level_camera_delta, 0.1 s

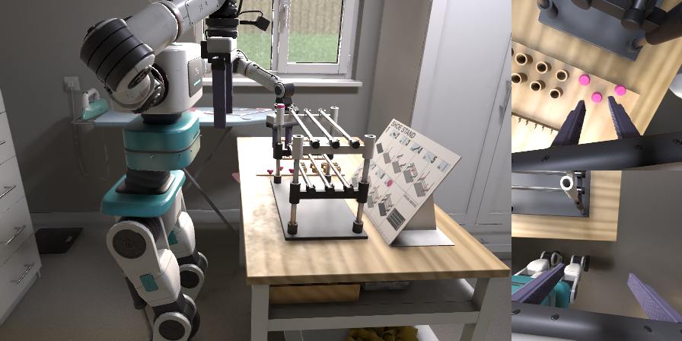R -69 187 818, 0 100 0, -4 0 -100, 128. L 110 478 1399, 0 100 0, -83 -1 -56, 46. Base. Camera 553, 1 36 93, 100 -2 0

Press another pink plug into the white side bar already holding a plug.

R500500500 L500499500500500500500
